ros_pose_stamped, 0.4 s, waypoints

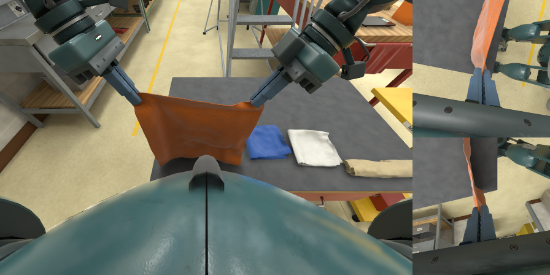R 352 -107 1083, -7 53 -84, -100 -5 6, 2. L 356 149 1087, -7 -37 -93, -100 -1 8, 2. Base. Head 0 54. Camera 102 0 1297, 58 0 -81, 0 -100 0
right_pose: {position: {x: 0.3522, y: -0.1068, z: 1.0835}, orientation: {x: -0.690, y: 0.668, z: 0.220, w: 0.172}}
right_gripper: {position: 0.0019}
left_pose: {position: {x: 0.3560, y: 0.1490, z: 1.0870}, orientation: {x: 0.701, y: -0.686, z: 0.108, w: 0.161}}
left_gripper: {position: 0.0019}
base: {forward: 0.0000, left: 0.0000, turn_left: 0.000}
head: {pan: 0.001, tilt: 0.950}

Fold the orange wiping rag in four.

right_pose: {position: {x: 0.3880, y: -0.1066, z: 1.0687}, orientation: {x: -0.685, y: 0.671, z: 0.235, w: 0.159}}
right_gripper: {position: 0.0000}
left_pose: {position: {x: 0.3919, y: 0.1494, z: 1.0719}, orientation: {x: 0.704, y: -0.682, z: 0.090, w: 0.178}}
left_gripper: {position: 0.0000}
base: {forward: 0.0000, left: -0.0002, turn_left: 0.000}
